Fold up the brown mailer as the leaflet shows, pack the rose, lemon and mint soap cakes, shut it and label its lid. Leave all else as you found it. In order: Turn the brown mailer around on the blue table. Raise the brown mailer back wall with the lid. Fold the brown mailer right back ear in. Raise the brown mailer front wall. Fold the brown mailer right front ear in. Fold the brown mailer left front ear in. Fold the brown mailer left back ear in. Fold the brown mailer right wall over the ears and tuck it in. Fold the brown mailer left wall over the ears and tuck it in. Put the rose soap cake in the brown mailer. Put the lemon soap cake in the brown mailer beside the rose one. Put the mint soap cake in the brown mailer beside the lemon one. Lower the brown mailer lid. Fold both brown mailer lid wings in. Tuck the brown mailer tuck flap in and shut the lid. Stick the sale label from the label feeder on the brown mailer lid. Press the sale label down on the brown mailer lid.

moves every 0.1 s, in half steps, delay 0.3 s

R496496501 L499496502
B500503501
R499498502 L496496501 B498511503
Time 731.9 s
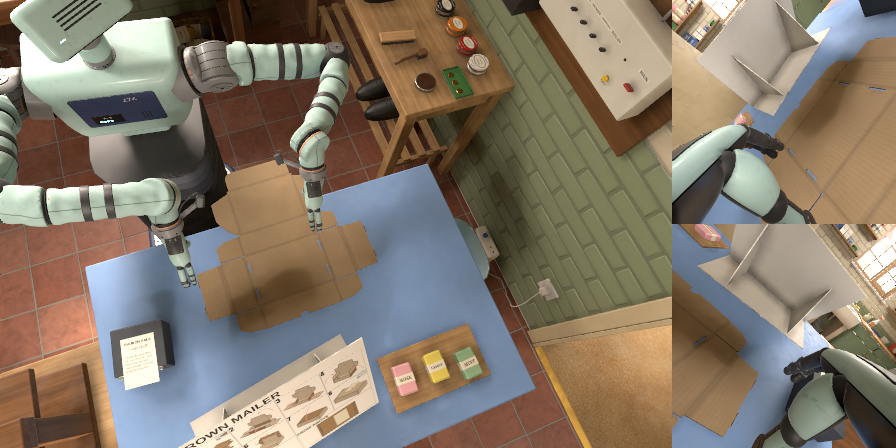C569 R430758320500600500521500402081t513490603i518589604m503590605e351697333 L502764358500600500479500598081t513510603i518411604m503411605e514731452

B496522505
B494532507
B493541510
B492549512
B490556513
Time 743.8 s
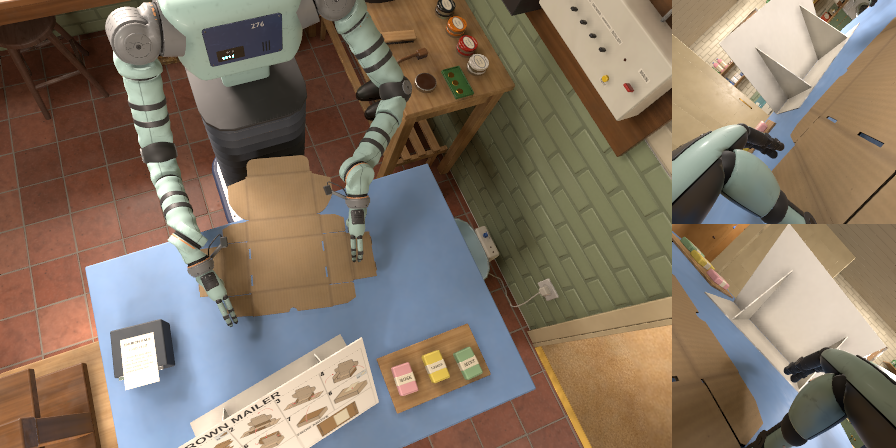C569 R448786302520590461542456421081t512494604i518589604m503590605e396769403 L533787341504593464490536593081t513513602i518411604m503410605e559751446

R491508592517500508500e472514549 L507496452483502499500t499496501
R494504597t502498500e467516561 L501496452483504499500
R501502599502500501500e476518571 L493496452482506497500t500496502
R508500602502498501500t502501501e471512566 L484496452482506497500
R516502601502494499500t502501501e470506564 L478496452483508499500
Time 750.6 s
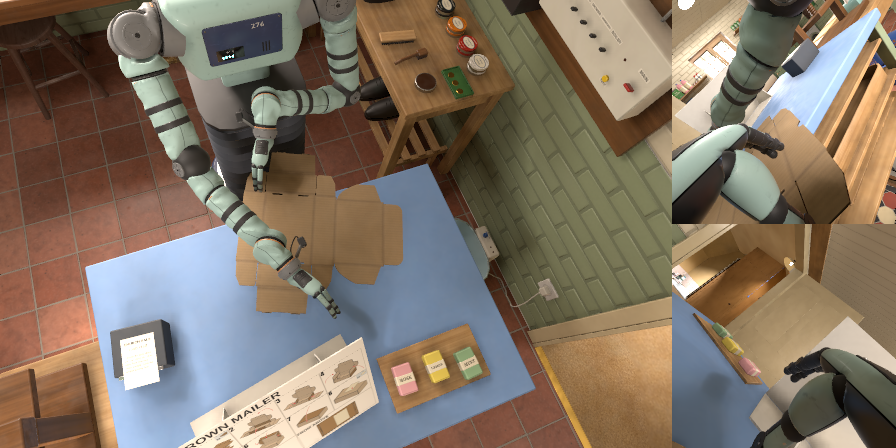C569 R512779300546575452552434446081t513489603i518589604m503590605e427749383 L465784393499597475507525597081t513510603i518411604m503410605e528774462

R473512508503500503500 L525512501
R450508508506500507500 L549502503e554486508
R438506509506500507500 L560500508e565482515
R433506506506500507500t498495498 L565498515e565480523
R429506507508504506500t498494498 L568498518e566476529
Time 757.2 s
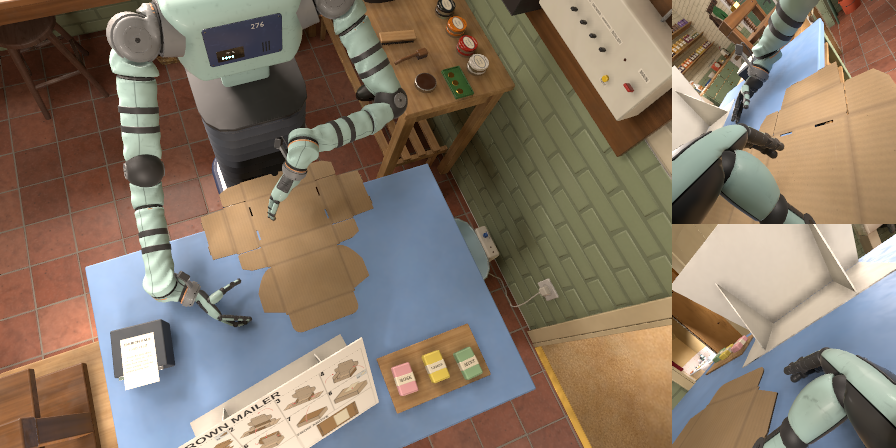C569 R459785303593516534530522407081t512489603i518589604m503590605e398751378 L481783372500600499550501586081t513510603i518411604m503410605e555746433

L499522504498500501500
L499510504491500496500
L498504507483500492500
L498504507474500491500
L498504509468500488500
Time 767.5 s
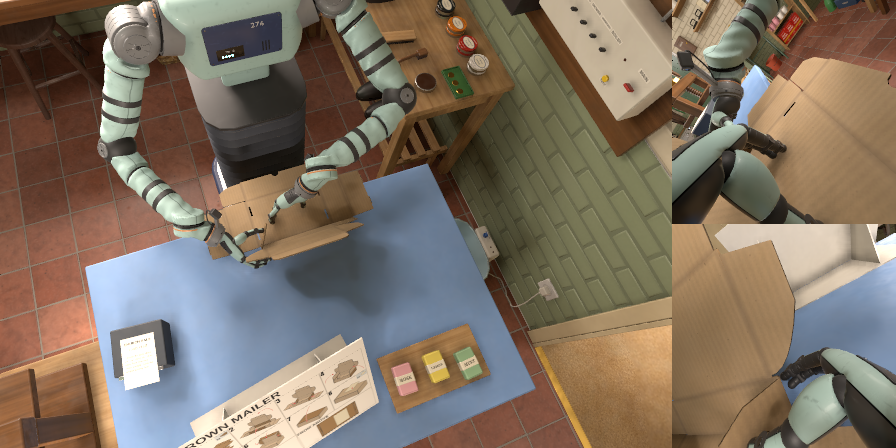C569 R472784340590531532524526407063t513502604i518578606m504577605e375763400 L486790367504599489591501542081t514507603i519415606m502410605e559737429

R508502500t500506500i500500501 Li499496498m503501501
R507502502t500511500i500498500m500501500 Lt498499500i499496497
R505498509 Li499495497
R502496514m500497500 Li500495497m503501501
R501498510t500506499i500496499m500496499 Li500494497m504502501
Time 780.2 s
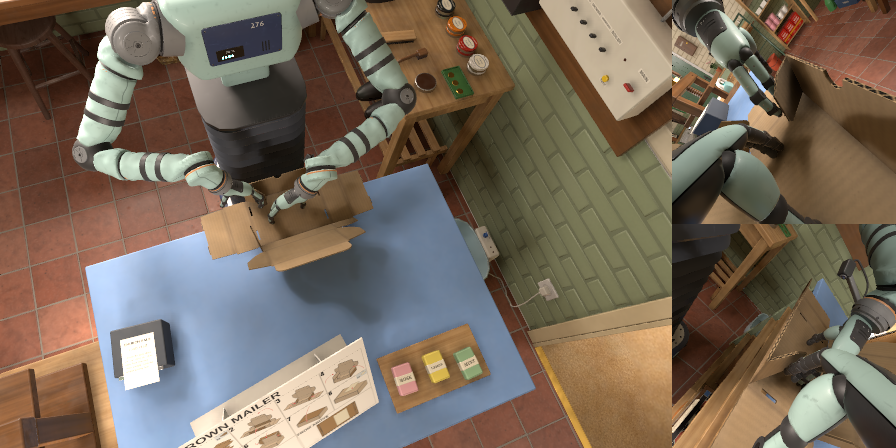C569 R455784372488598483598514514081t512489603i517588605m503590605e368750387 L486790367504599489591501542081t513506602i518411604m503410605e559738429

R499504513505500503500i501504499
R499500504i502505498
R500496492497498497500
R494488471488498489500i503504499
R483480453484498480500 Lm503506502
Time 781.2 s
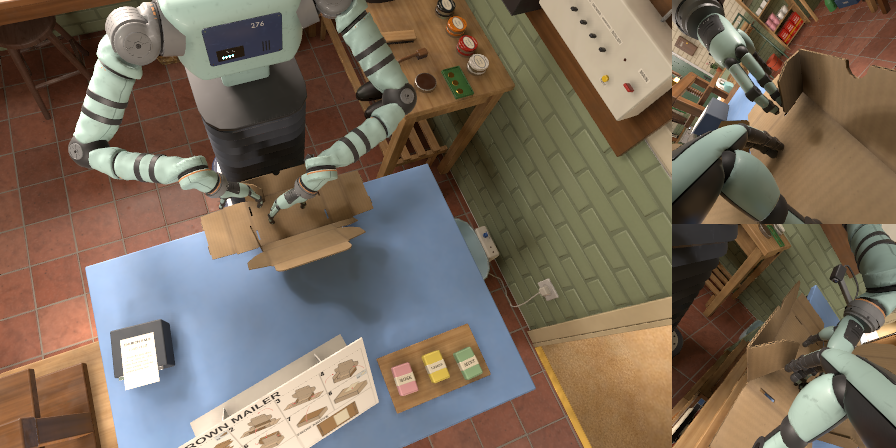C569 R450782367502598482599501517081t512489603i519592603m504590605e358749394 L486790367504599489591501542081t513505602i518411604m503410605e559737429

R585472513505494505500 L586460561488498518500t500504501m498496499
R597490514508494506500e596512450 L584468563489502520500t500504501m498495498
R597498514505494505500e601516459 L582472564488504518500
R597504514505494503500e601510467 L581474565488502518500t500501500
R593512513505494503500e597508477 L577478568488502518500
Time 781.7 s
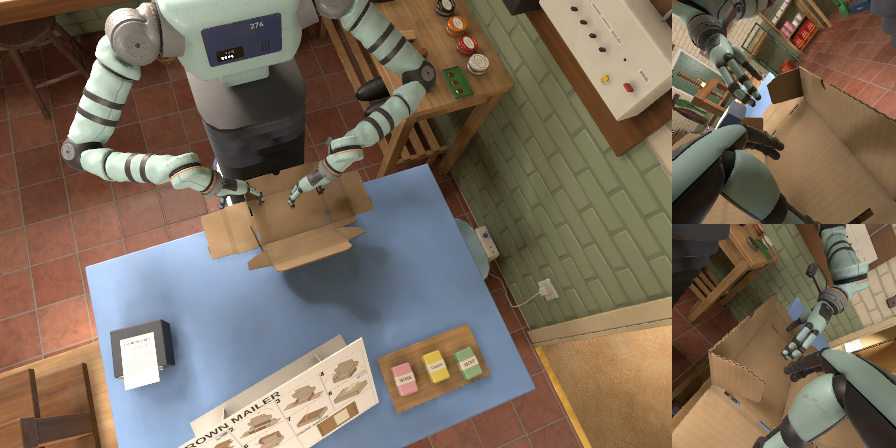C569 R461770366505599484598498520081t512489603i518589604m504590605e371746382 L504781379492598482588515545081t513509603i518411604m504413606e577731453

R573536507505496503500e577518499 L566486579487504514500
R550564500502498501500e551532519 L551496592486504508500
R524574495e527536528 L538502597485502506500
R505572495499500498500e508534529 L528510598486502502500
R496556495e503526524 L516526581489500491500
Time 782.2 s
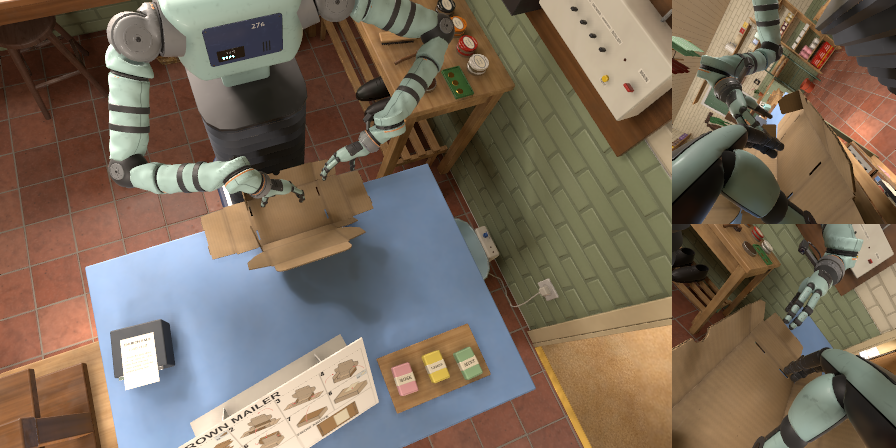C569 R485777368501599490597501525081t512489603i518589604m504590605e394750378 L524776399478593471586533539081t513510603i518411604m504410605e584722485

R496538499 L506542559493496481500
R496518499 L496546528498492478500
R496514499 L488542503502492477500e511492474
Rm501499501 L484532488502492477500e508508462
Rt501501500 L474516468500492479500
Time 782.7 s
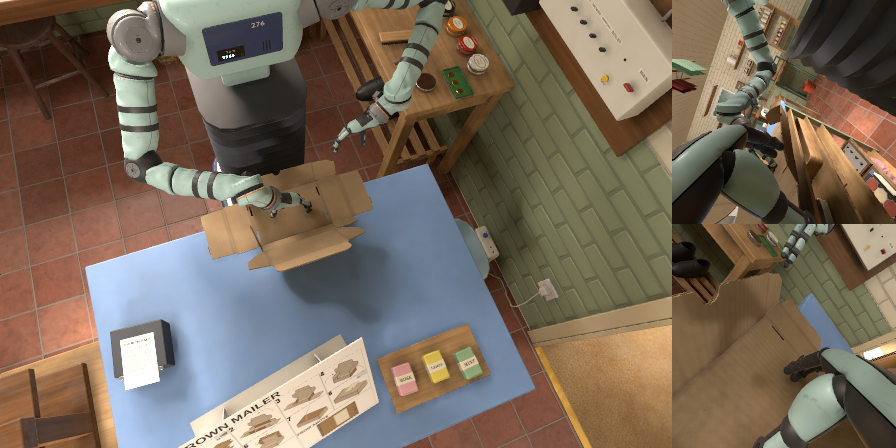C569 R487790368503599490597499525081t512489603i518589604m503590604e395756383 L530784419485591461588530537081t513510603i518411604m504410605e582717501

L470502454500490484500
L485498469501490489500
Rm500499502
hold
Rt500502501
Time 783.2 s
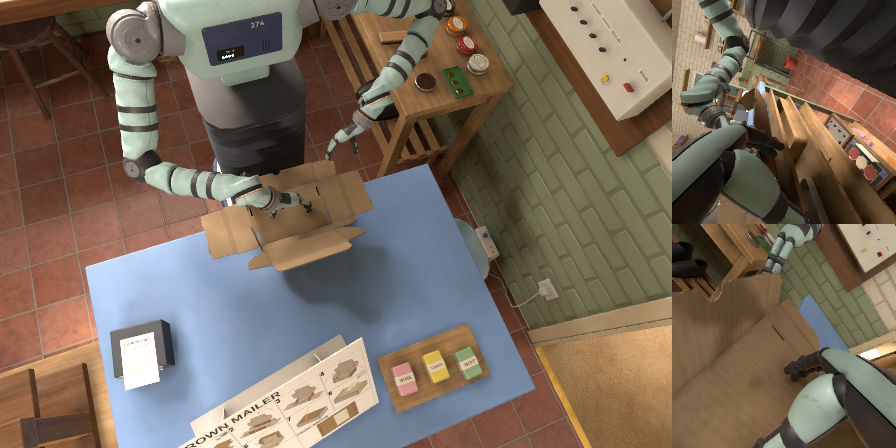C569 R488791368504599490597498525081t513488603i518589604m504590604e394756384 L524790412505592461588514545081t513510603i518411604m504410605e580729496

Ri499499500
Ri499500500m500498502
L501498498
Rt501502500
Ri501500500
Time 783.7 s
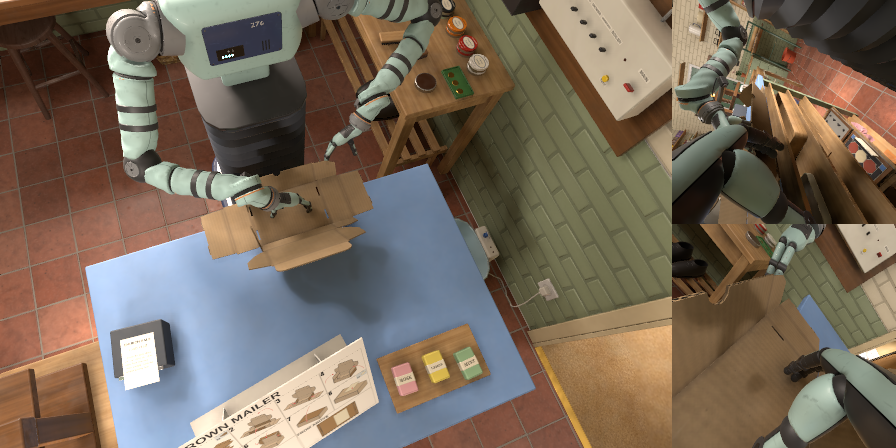C569 R488791368505599490597498525081t513489603i517589604m503590605e394756384 L525790412507592461588513546081t513510603i518411604m504410605e580730496

Rt501502500
Rt501502500
Rt501503501
Rt501503501
R498514499500500506500t501504501
Rt501505501
Rt501506501
Rm501498502
Rt500504501
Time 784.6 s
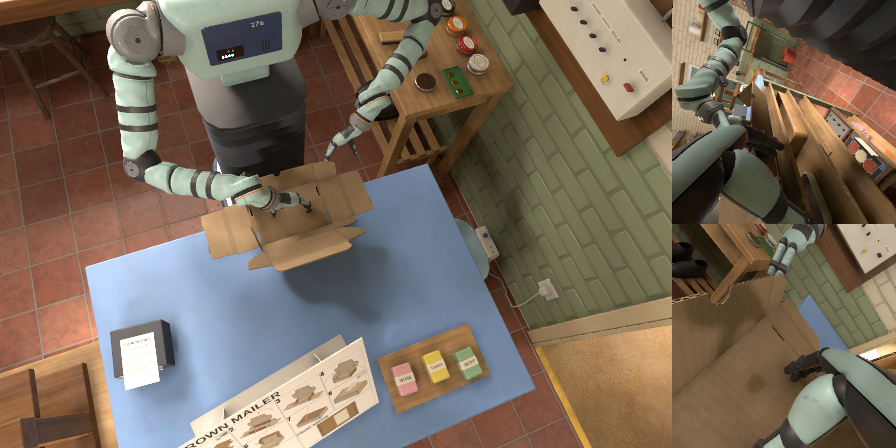C569 R487790368504599490597498525081t513491603i518589604m503590605e395756383 L525790412507592461588513546081t513510603i518411604m504410605e580729496

Rt500503500
Rt500502500
hold
Rt500503500m501497501
Rt500503501
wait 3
L505478474509496495500
L508462448516494491500
Rt500503500m501498501 L500464440515498496500
L486470442513500501500
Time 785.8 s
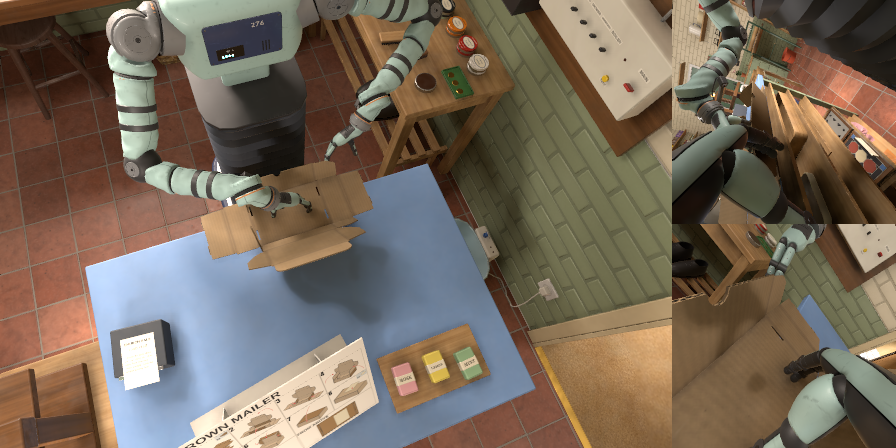C569 R488790368504599490597498525081t513492603i518589604m503590605e395756383 L525790411507592463588512546081t513510603i518411604m504410605e580730493

L474474443513496496500m499499500
L464476448514494490500
Rt500502500 L457484458516496489500
L453494472516498491500m499498500
Rm500497502 L454500486515498494500
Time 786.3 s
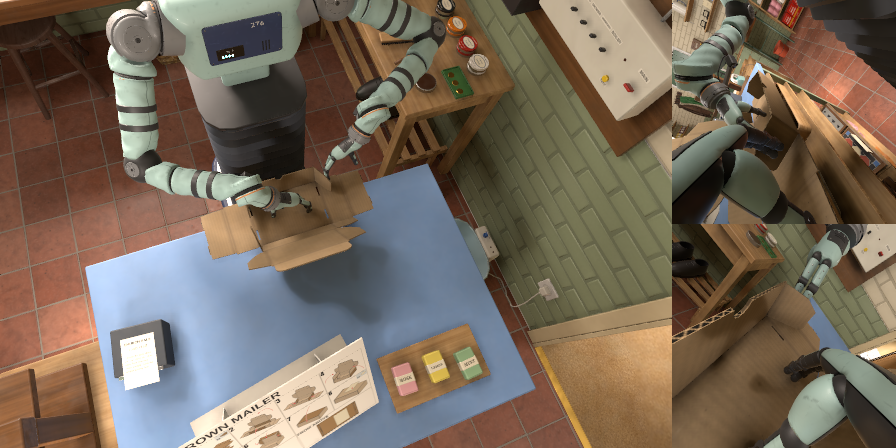C569 R488790368504599490597499525081t513492603i518589604m504590605e395756383 L522782396513596476587500550081t513510603i518411604m504411605e580733471

L458506497516498498500
L463510508516498500500i500498500m501501500
L468510513515498500500
L477510515513500503500
L483510515512500505500
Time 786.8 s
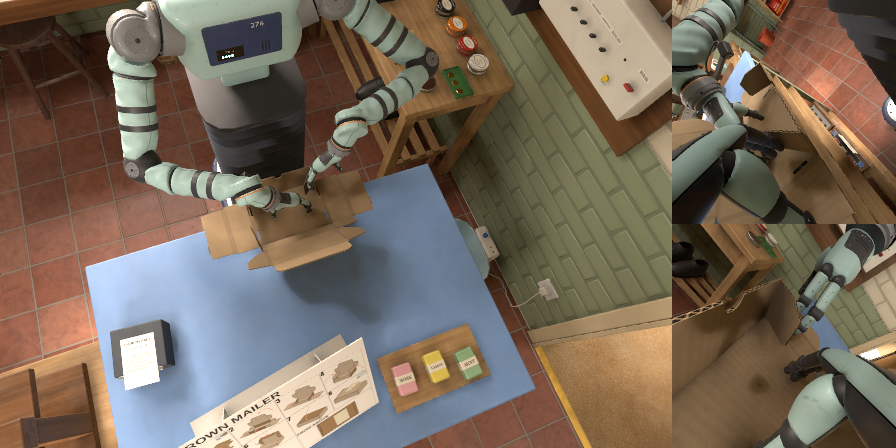C569 R488790368504599490597499525081t513492602i518589604m504590605e395756383 L510782392520598492585487551081t513510603i518412604m503410605e575737454

L489510513509500504500
L493506510507500502500
L497502503502500501500
L505496495496502499500i503499500
L524484483484502502500
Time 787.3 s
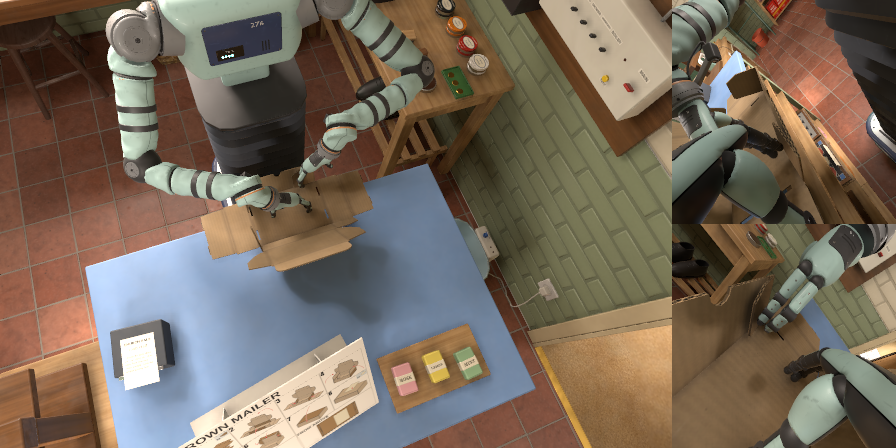C569 R488790368504599490597499525081t513492602i518589604m504590605e395756383 L505785395517598502585484550081t513510603i516411604m504410605e573738452

L545474475475502507500
Rm500496502 L559476488472504512500i501500500
L569484501476502517500i500501500
L581492500494488529500e524476576
L589496491509472539500i499500500
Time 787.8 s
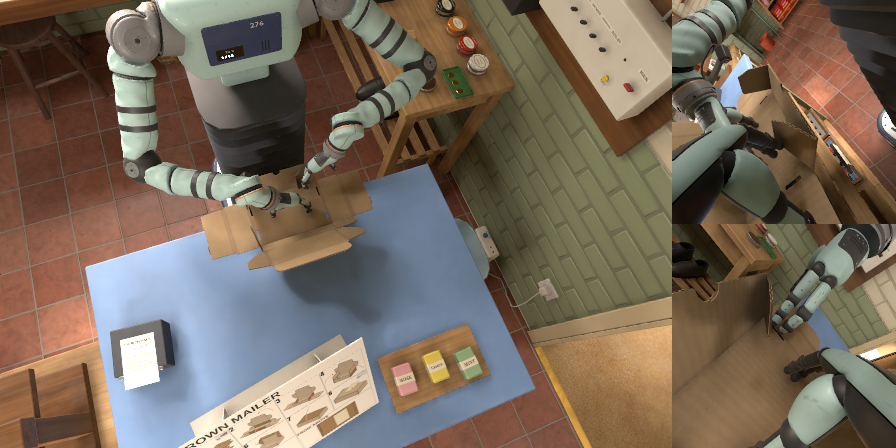C569 R487790368504599490597499525081t513492602i518589604m504590605e395756383 L511781391513599490586494550081t513510603i518410604m504411605e577736461

L579496480516464543500
L562496468518464543500
L547496462518464543500
L541498459518464543500
L539500460518466543500
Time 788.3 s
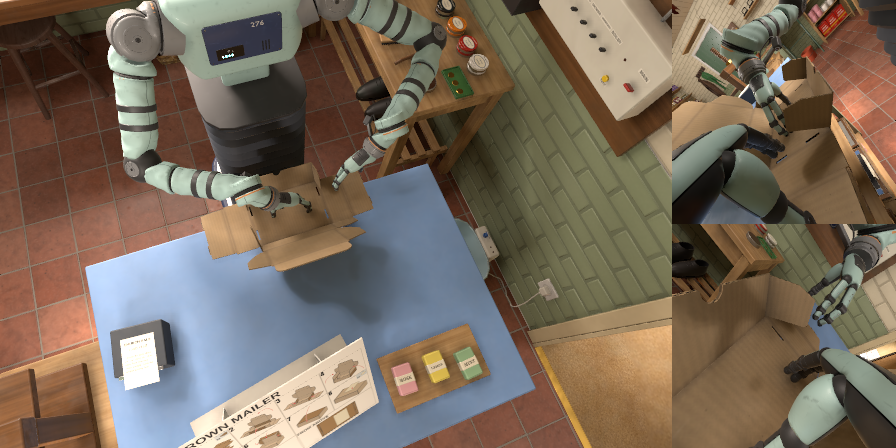C569 R488790368504599490597498525081t513492602i518589604m503590605e395756383 L531780389483598491572519567081t513510603i518411604m504411605e581731474

L536500459518464543500
L533502455518464543500
L528506453518464543500
L523512448518464543500
L517518443518464543500
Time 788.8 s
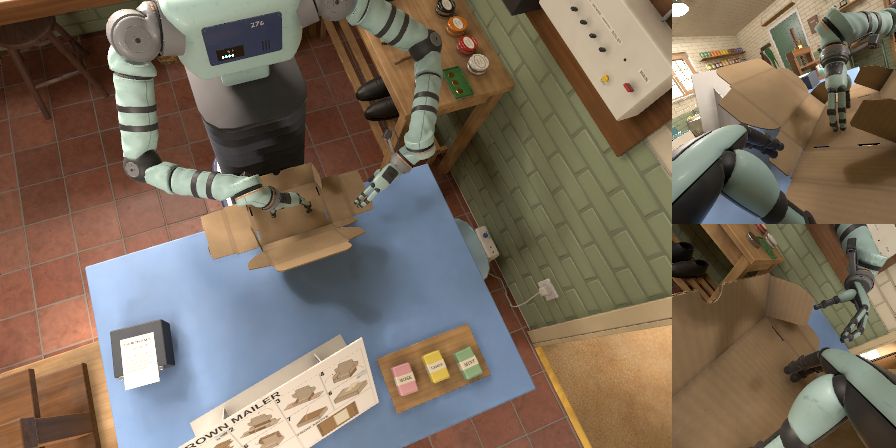C569 R488790368504599490597498525081t513492602i518589604m503590605e395756383 L541779378446584496534527590081t513510603i518411604m504411605e578738470

L512520440518464543500
L510522439518464543500
L509522437518464543500e459534458
L505522438518466541500e459532458
L487520447516470533500e465524466
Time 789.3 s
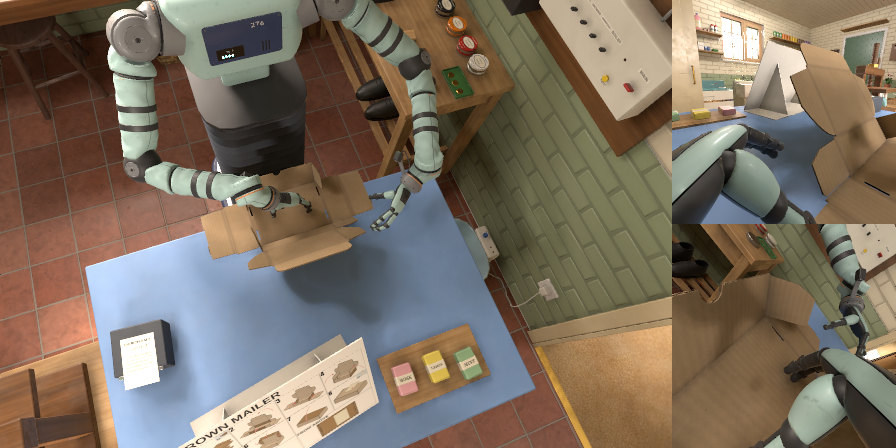C569 R488790368504599490597498525081t513492602i518589604m503590605e395756383 L546783362419556485492515599081t513510603i518411604m504411605e570746459

L467516455511478524500
L448508471506488513500
L442502485503494503500
L463500494
L487500497500500500500
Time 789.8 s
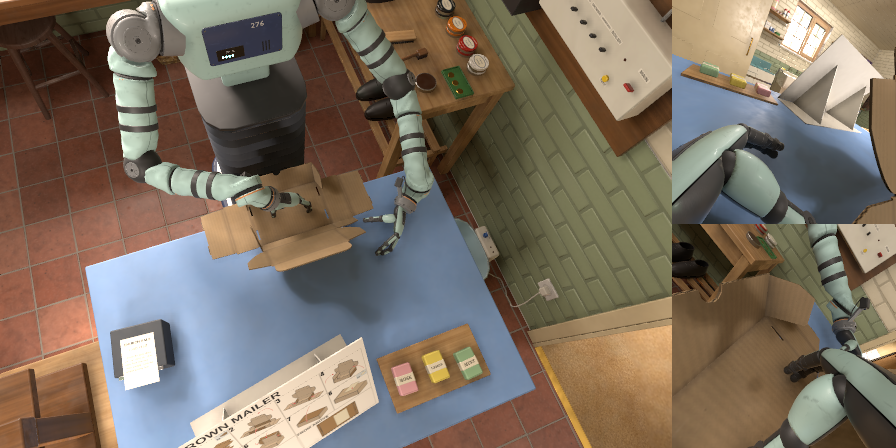C569 R488790368504599490597498525081t513492602i518589604m504590605e395756383 L541788347410531469465494594081t513510603i518411604m504411605e561753451

Rm501497501
L500498500
hold
hold
hold
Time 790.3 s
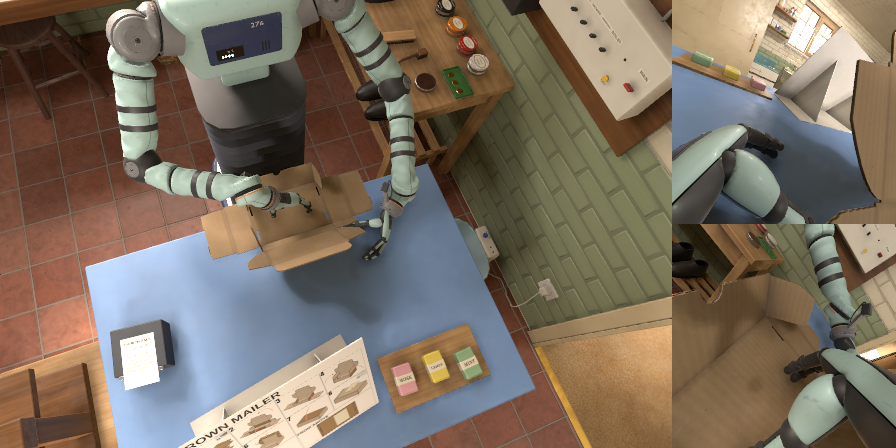C569 R488790368504599490597499525081t513492603i518589604m504590605e395756383 L536788346410531468464494593081t513510603i518411604m504411605e560754451

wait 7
Rm500496502
hold
hold
hold
L490484524502498501500
L477472544507498502500
L467474545514496504500
L458484535519494507500t501500500i500502501m500502500
L452488520519496507500
L449492510516496506500t501495501i500502501m500502500
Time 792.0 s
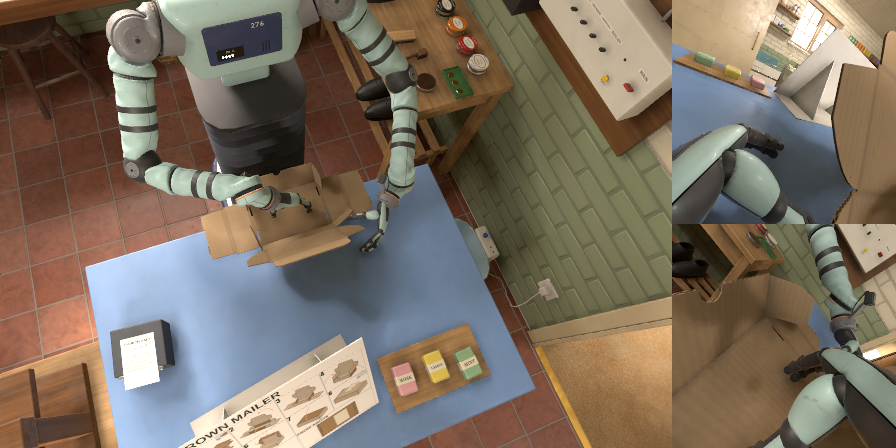C569 R488790368504599490597499525081t513492602i518589604m503590605e395756383 L532784353411532467462488592081t512509604i518411604m504411605e568749459

L452496505512498505500i500506501m500505500
L458498499507500502500t501494500i500508500m500507500
L467500495t500496500i500509500m500510500
L475502493t500494500i500507499m500506500
L479504491500500500500t500490500i500508499m500509500
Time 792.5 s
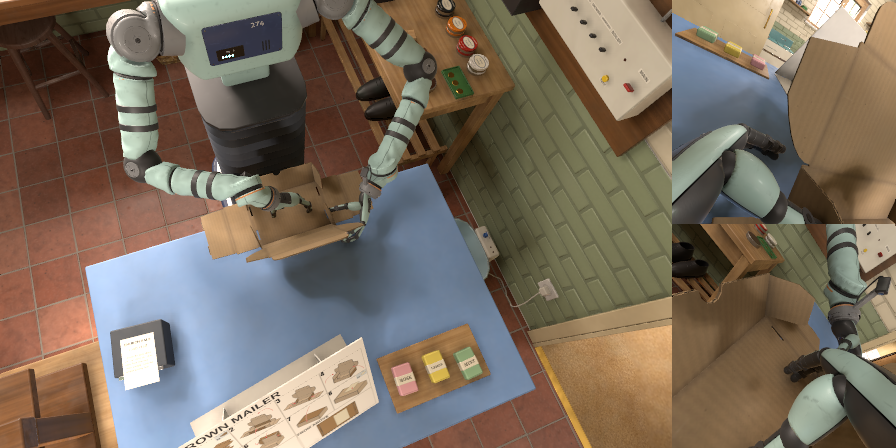C569 R488790368504599490597498525081t513492602i518589604m503590605e395756383 L519783356410531468460474588073t513503605i518419607m504416605e575735452

L485504490t500494500i500505500
L487504491t500502500i500504500m500511500
L490504493i500507500m500506500
L494504493i500512500m500510500
L493502498t500496500i500501500m500501500
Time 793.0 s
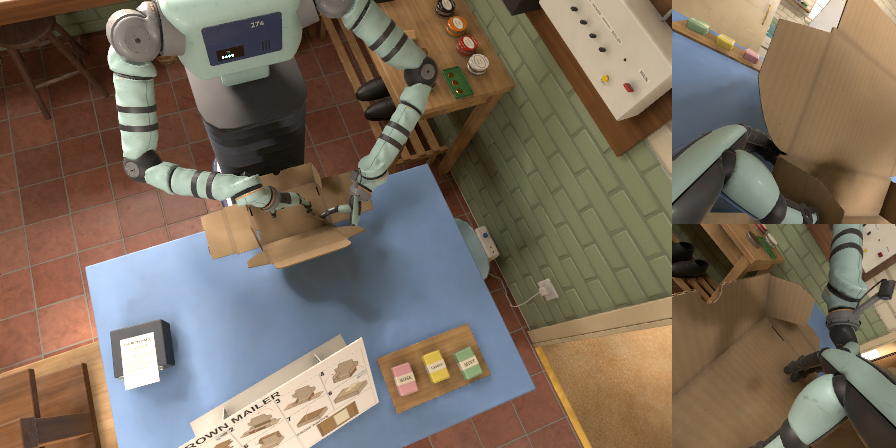C569 R488790368504599490597498525081t513492602i518589604m503590605e395756383 L514784354410531468460474588054t513495605i517429605m504429605e573734447

L490500509t500491500i500499499m500500499
L486498516t500489500i500500499m500501500
L491496511m500502500
Lt500494500i500504500m500504500
Lt500494499i500504500m500504499
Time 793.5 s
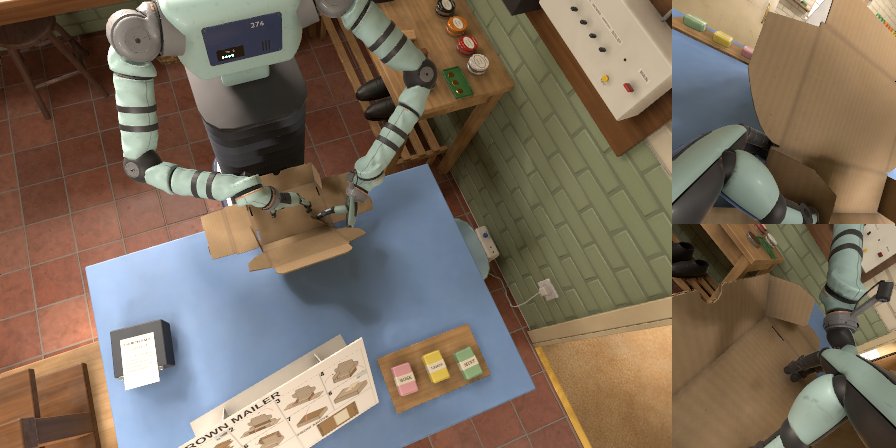C569 R488790368504599490597498525081t513492603i518589604m503590605e395756383 L511785355410531468460474588044t513492605i517435605m504435605e573732445

Lt500494499i500504500m500505499
Lt500494499i500505500m500504500
Lt500495499i500506499m500504500
Lt500494499i500507499m500504500
Lt500493500i500507499m500504500
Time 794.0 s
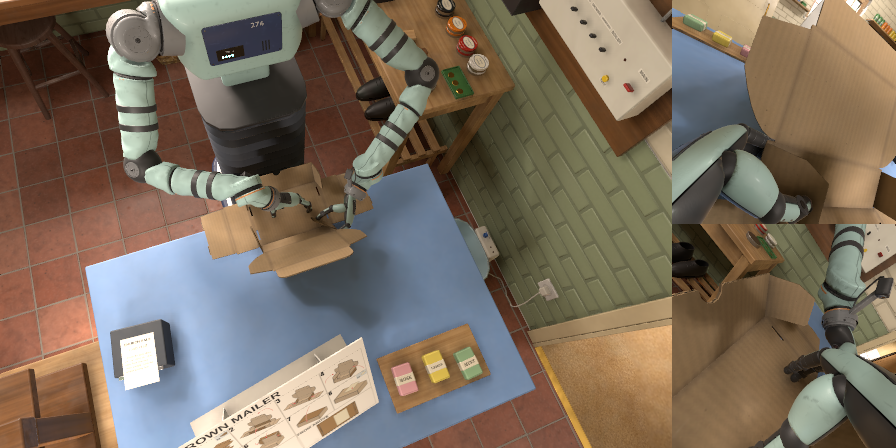C569 R488790368504599490597498525081t513492603i518589604m503590605e395756383 L511785355410531468460474588031t513484604i517440605m504441604e574732445

Lt501492499i500508499m500504499
L499498502t501492498i500508498m500504499
Lt501491498i500509498m500505499
Li500509498
Lt500493499i499508498m500504500
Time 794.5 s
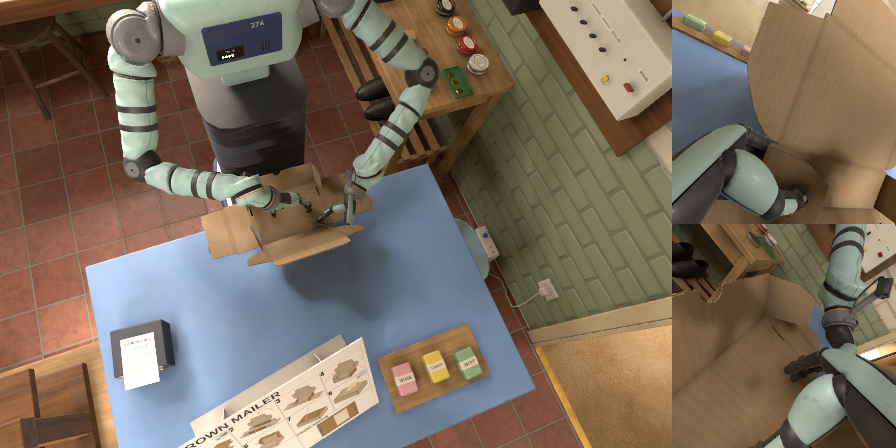C569 R488790368504599490597498525081t513492603i518589604m503590605e395756383 L511785355410531468460474588017t513476603i518446604m504447604e574732445

L502496501t500495499
L506494507t500500499i500500499m500499500
L507494510t500501500i501499500m500499500
L512494513t500503501i501498501m500499500
L519492515t500501500
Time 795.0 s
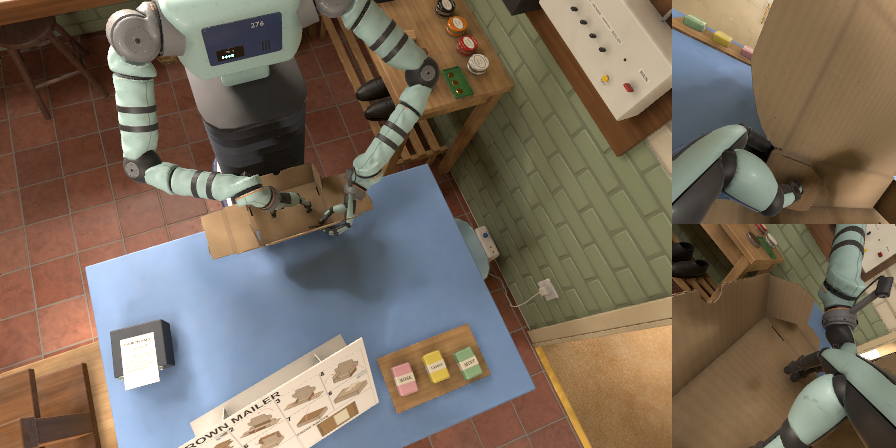C569 R488790368504599490597498525081t513492603i518589604m503590605e395756383 L511784356410531468460474588006t514470602i517452603m504451604e574731445

L528490519t500501500m500501499
L533490520498500501500t500501500i500500499m500501499
Rt501502500 L542492523487506497500t500508501i500493500m500494499e488572584
L556494530476510494500t500504501i499494500
L556488538472508496500t500507501i499492500m500492500
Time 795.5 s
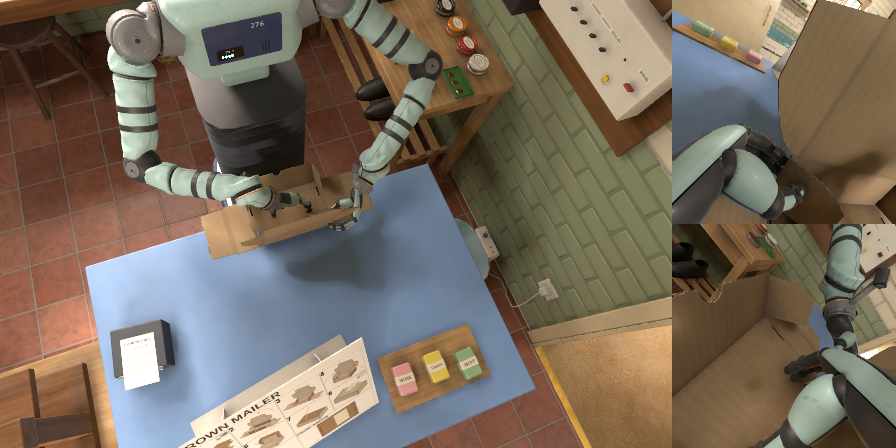C569 R488790368504599490597498525081t513492603i518589604m503590605e395756383 L517783360410531468460475588014t513474602i518448604m504447605e577732453

L542482540475508499500i500497501m500497501
L511468538485512506500t500509501i500493501m500493501
L481456535493512512500t499504501i500498501m500498501
L457456525497510511500t499508500i500494500m500493500
L442462514499510511500t500512500i500490500m500490500
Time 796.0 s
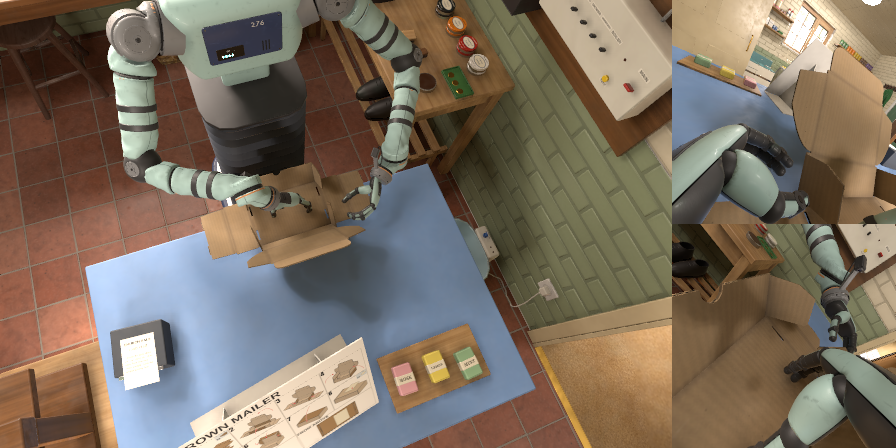C569 R488790368504599490597498526081t513493602i518589604m503590605e395756383 L528778370408527471469494595032t513483604i518439605m504439605e569751475

L432470496t500516500i500485500m500485500
L431482482t500518500i500483500m500483500
L452490484t500515499i500486499m500483500
L482496495i500490499
L498498499i500494499
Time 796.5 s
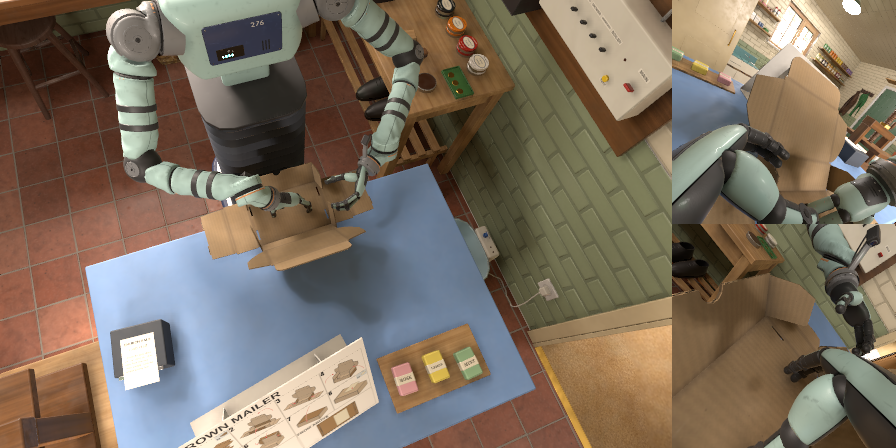C569 R488790368504599490597498526081t513493602i518589604m503590605e395756383 L512769372405520477475493597068t513501605i518421606m504422606e571749473

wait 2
Rt500501501 Lt500501500
Lt500504499i500495498m500498499
Lt500511494i500488493m500491495
Lt499516490i500483489m500487492
Rm501497502 Lt499516488i500486489m500486490
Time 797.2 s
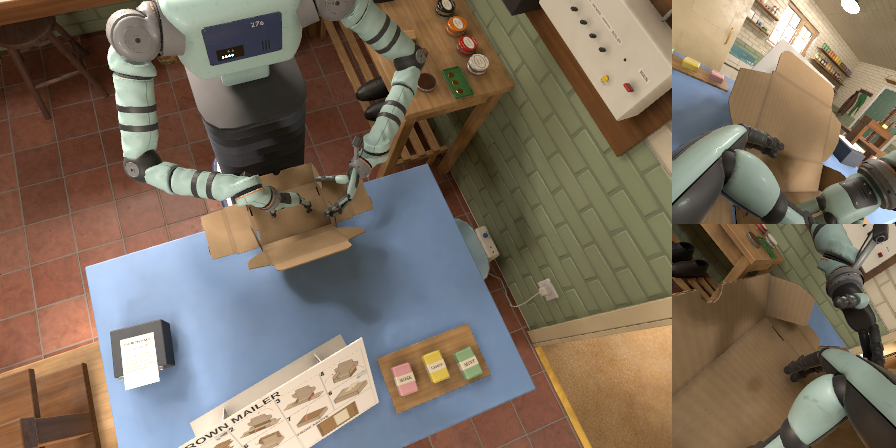C569 R488790368504599490597498526081t513493603i518589604m503589605e395756383 L510769371405520477475493597081t513511603i518411604m504410605e571748471

Lt500511491i500490491m500488490
Lt501505495m500491493
Rm501498501 Lt501502497
hold
hold
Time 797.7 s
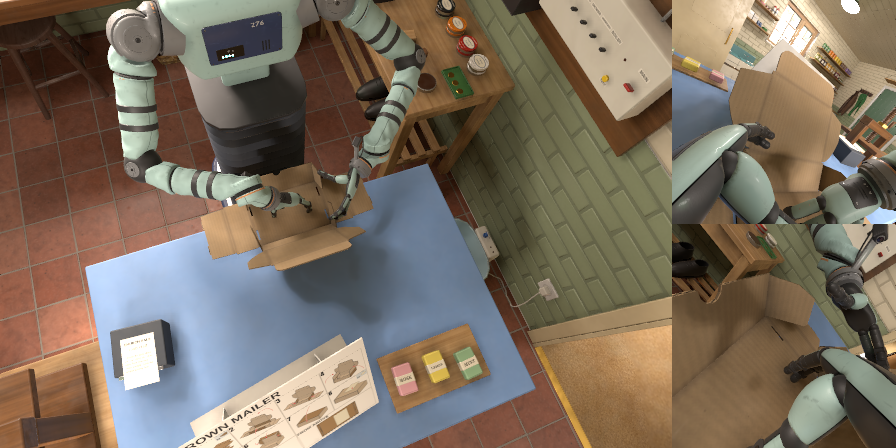C569 R488790368504599490597498525081t513493603i518589604m504589606e395756383 L510769371405520477475493597081t512530591i518392591m504393593e571748471

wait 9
Rm500498501
hold
hold
hold
Rm500499502
hold
Lt500500501i500500501m500501501
L489506499t500498502i500501501m500501500
L476518496498502501500t500495504i500504503m500502501
Rm501499501 L472520504t500498502i500501501
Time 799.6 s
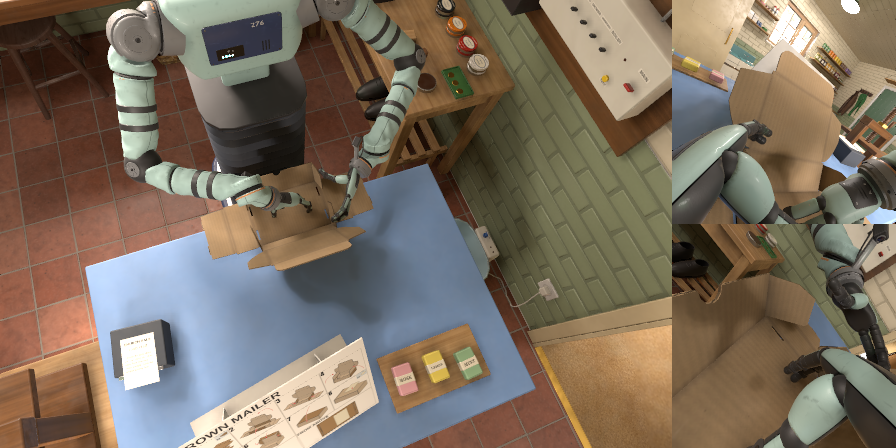C569 R488790368504599490597499525081t513493603i518589604m503590605e395755383 L510769371405520477475493597081t513531589i518390589m504389591e571748471

L480512516500504500500t500496503i500503502m500502501
L486504525502506501500t500498502i500501501
L485500529502506501500t500501500i499500500m500499500
L486502531505506503500t500504497i500498498
L485504529507506504500i500499500
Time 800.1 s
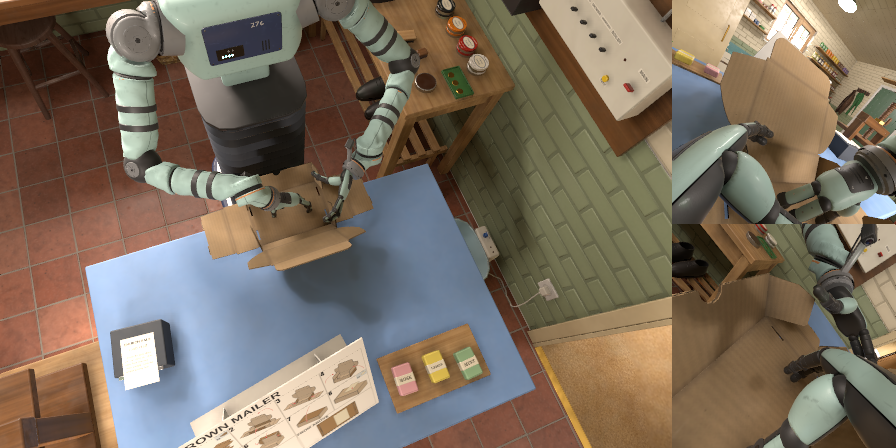C569 R488790368504599490597499525081t513493603i518589604m504590605e395755383 L505773373404519479477493597081t513527593i518393592m504392592e568752472

L486508525502504501500t499500500
L489514520491504498500t500492505i500506503m499503501
L497512511488502495500t500484510i500511506m499506503
L503506503491498496500t501474512i499517507m499510504
L509504495493494498500t500470510i499518507m499511504
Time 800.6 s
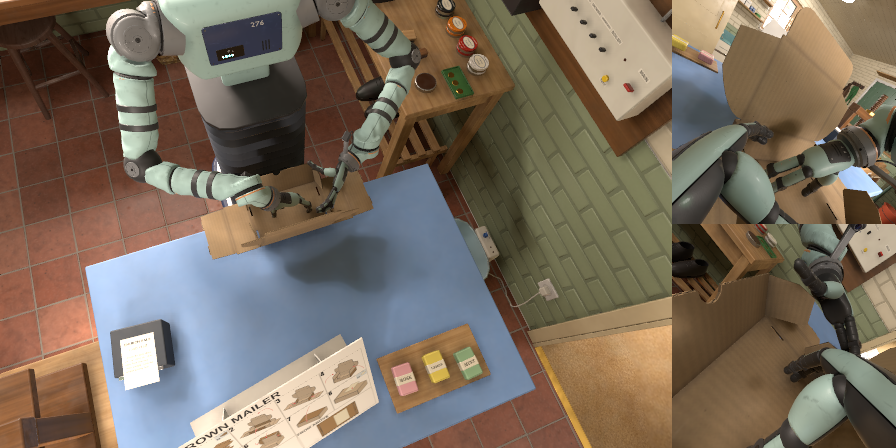C569 R488790368504599490597499525081t513493603i518589604m504590605e395755383 L501774381403518484482491598081t513529591i518392592m505390592e566754478

L512502492496494499500t499474506i500515504m499509503
Rt501501500 L511500488496494499500t498480503i500511503m499507503
L508502485496494499500t497483500i500515504m499512506
L506502486491494498500t496480497i500516505m499514507
L506504486489496497500t497483496i500515503m499513505
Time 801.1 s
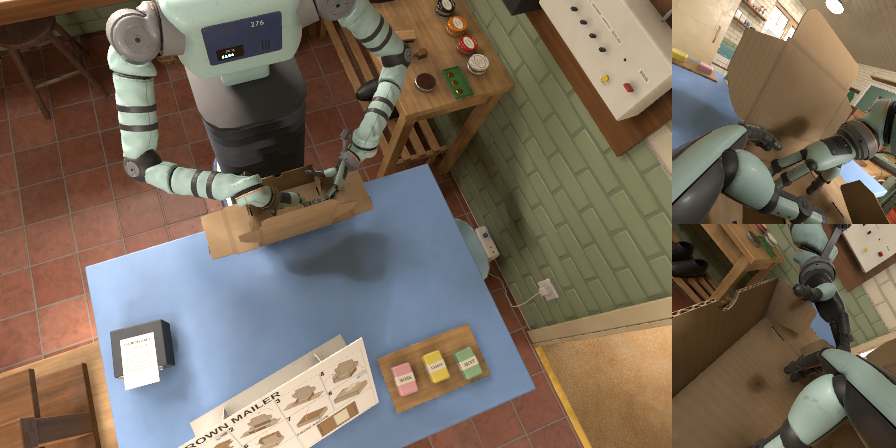C569 R488790368504599490597499525081t513493603i518589604m503590605e395756383 L503776381404520480479499598071t518493606i517416601m504404597e564757480

L504506486484496496500t500476491i500525498m499524502
L503506487479494493500t502474485i500530491m499530497
L502508491481494493500t502479487i500525491m499527496
L499510496486496496500t501488492i500516493m500519496
R497516497510500507500 L498512499491498498500t500489494i500516493
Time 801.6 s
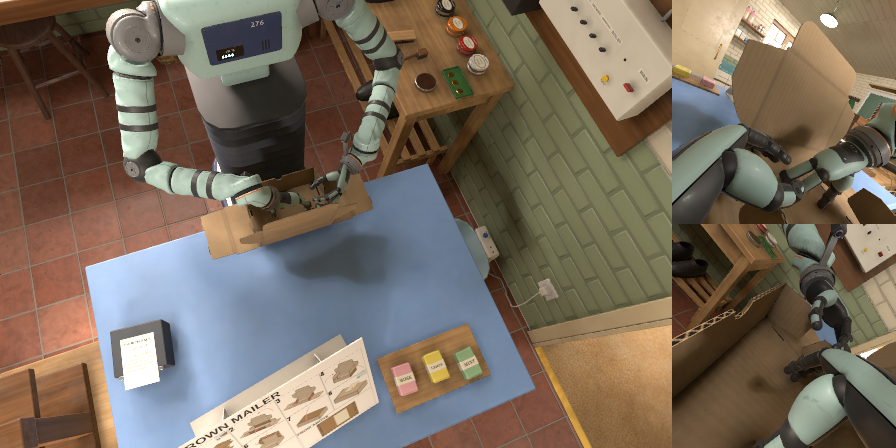C569 R488790368504599490597499525081t513493603i518589604m503590605e395755383 L504777377406521473475511596013t515462600i517444605m504429604e554764482

R496516495524500512500 L496516501496500499500t500488494i499518493m500507500
R496518495533500514500 L496514501496500501500m500505501
R498516494535500515500m500498501 L497512503t498493496i495515495m500503501
R499516496536500517500 Lt499500500i500513496m500499502
R499516496534500517500m500497502 Lt499506502i502509497m500497502
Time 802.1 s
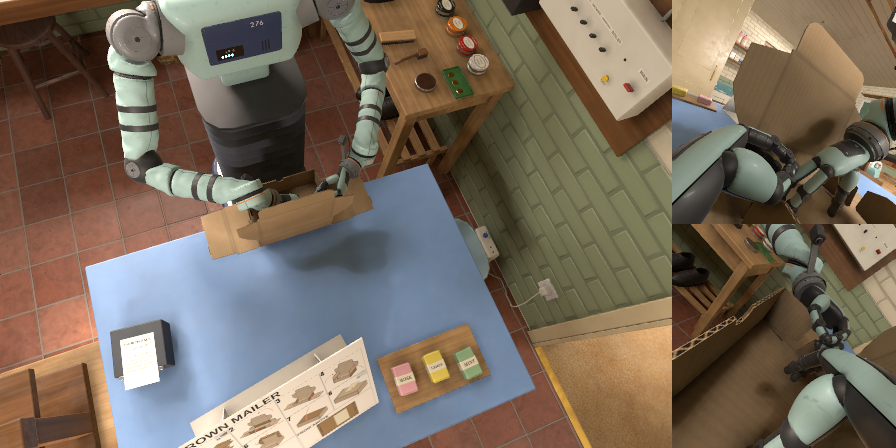C569 R487790367501600502597498525081t514494603i518589604m504591605e397753381 L505779376407522470474521594000t517454597i519450604m504454601e548768482

R498516499532500516500 Lt498509503i501506498m499496502
R498516501529498515500t499497501m499496503 L497508505501498502500t497511504i500504499m499497501
R499516502521498515500t499496500 L495510505t497512505i500502500
Lt497512505i500501500m499500501
R496516507492498508500m498495503 Lt497512504i500500499m499500500
